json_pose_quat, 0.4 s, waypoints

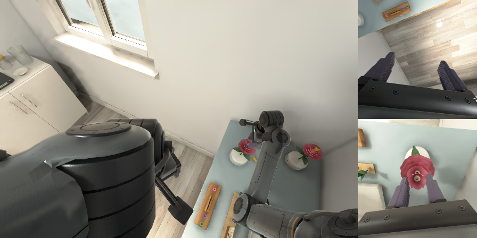R 321 -537 1021, 0 0 -100, 70 -71 0, 37. L 318 -34 1364, 0 0 -100, 0 100 0, 94. Base. Camera 220 -38 1756, 47 -30 -83, -53 -85 0
{"right": {"position": [0.321, -0.537, 1.021], "rotation": [0.000, 0.925, 0.379, 0.000], "gripper": 0.037}, "left": {"position": [0.318, -0.034, 1.364], "rotation": [0.000, 0.000, -1.000, 0.000], "gripper": 0.094}, "base": [0.000, 0.000, 0.000]}

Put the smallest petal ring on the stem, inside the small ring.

{"right": {"position": [0.321, -0.537, 1.009], "gripper": 0.036}}
